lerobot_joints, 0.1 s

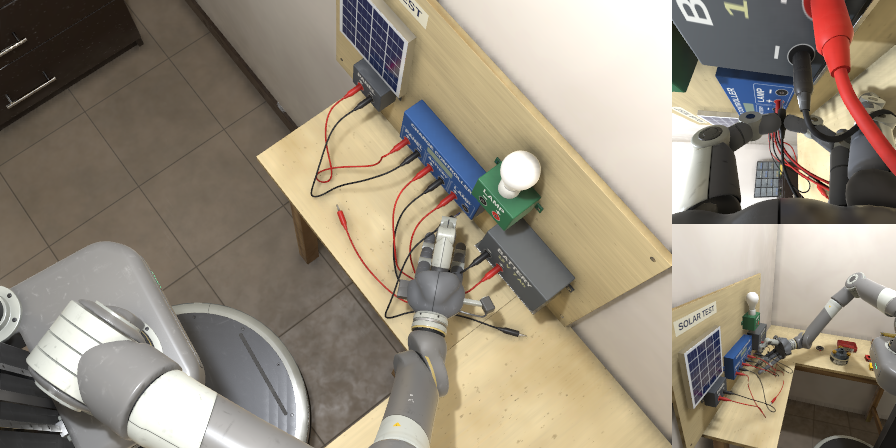R joints 64 79 36 105 60 58 -13, 648 -39 127, 70 71 -10, 0 -14 -99, 3, tips 0 -16 159, 30 104 173, 0 10 161, -30 93 177. Torso joints 844. Base. Camera 272 -275 1388, 15 26 -95, 85 -52 0
{"j1.pos": 64.2, "j2.pos": 78.5, "j3.pos": 36.2, "j4.pos": 105.1, "j5.pos": 60.2, "j6.pos": 58.0, "j7.pos": -13.3, "grip.pos": 2, "thumb_x.pos": 0.0, "thumb_y.pos": -16.1, "thumb_z.pos": 159.3, "index_x.pos": 30.3, "index_y.pos": 104.3, "index_z.pos": 172.7, "middle_x.pos": 0.0, "middle_y.pos": 10.1, "middle_z.pos": 161.3, "ring_x.pos": -30.3, "ring_y.pos": 93.1, "ring_z.pos": 177.3, "t1.pos": 844.2, "forward.pos": 0.0, "left.pos": 0.0, "turn_left.pos": 0.0}

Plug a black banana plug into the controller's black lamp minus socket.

{"j1.pos": 63.2, "j2.pos": 77.5, "j3.pos": 36.1, "j4.pos": 105.0, "j5.pos": 61.1, "j6.pos": 57.1, "j7.pos": -11.8, "grip.pos": 0, "thumb_x.pos": 0.0, "thumb_y.pos": -4.1, "thumb_z.pos": 151.3, "index_x.pos": 30.3, "index_y.pos": 107.9, "index_z.pos": 170.0, "middle_x.pos": 0.0, "middle_y.pos": -8.4, "middle_z.pos": 149.6, "ring_x.pos": -30.3, "ring_y.pos": 93.4, "ring_z.pos": 176.9, "t1.pos": 844.1, "forward.pos": 0.1, "left.pos": 0.0, "turn_left.pos": 0.0}
